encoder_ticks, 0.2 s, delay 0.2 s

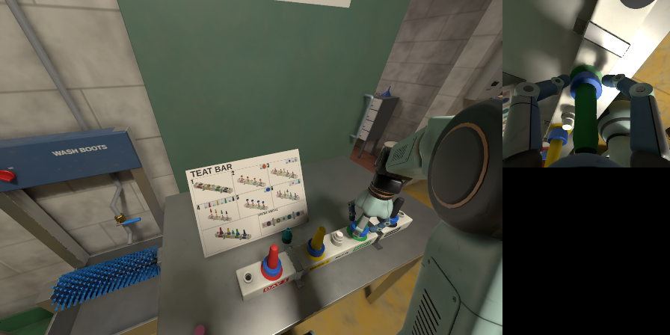R joints 48 4 112 10 56 132, 270 -291 93, -1 0 -100, -100 9 1, 55, tips 0 -35 146, 30 18 147, -31 17 147. Torso joints 127. Base. Camera 71 179 574, 77 -29 -56, -36 -93 0
2595,2092,3327,2165,2687,3551,55,0,-35,146,30,18,147,-31,17,147,127,0,0,2048

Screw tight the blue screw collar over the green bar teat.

2595,2089,3331,2167,2682,2922,58,0,-36,146,32,19,147,-31,18,147,127,0,0,2048
